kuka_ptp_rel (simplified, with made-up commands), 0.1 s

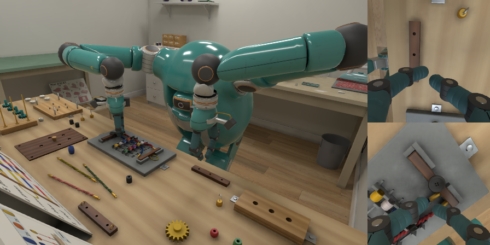R joints 112 61 -72 125 98 -92 -143, 388 -113 43, -6 -6 -100, -60 -79 8, 49, tips 0 -9 146, 12 102 130, -12 12 148. L joints 150 90 -114 131 -68 77 62, 381 243 94, -7 0 -100, 100 0 -7, 48, tips 0 9 145, 12 -9 146, -12 -103 128. Torso joints 355. Base. Camera 851 517 434, -73 -54 -42, -60 80 4

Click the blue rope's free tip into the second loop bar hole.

R: PTP_REL {A1 0.89, A2 0.08, A3 0.76, A4 -0.20, A5 1.30, A6 -0.77, A7 0.08}
R: GRIP(48.1)
L: GRIP(48.4)
